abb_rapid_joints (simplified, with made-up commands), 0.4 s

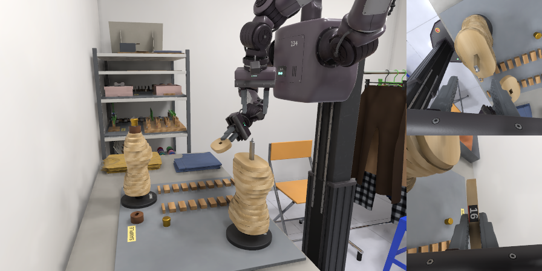R joints -7 58 -66 137 36 -25 -54, 354 -55 319, 77 49 -42, 50 -4 87, 14. L joints -25 137 35 131 -48 40 -132, 349 162 468, -13 -20 -97, 84 -55 0, 49. Torso joints 931. Base. Camera 736 898 580, -28 -93 -23, -96 29 0
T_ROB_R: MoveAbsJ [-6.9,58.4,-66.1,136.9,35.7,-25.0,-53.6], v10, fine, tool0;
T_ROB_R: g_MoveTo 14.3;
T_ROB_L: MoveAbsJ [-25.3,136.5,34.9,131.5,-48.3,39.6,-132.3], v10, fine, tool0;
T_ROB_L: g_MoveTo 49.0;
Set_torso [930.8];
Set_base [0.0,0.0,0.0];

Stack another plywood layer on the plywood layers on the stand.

T_ROB_R: MoveAbsJ [-9.4,40.0,-72.7,134.4,47.5,-13.8,-80.3], v300, fine, tool0;
T_ROB_R: g_MoveTo 0.0;
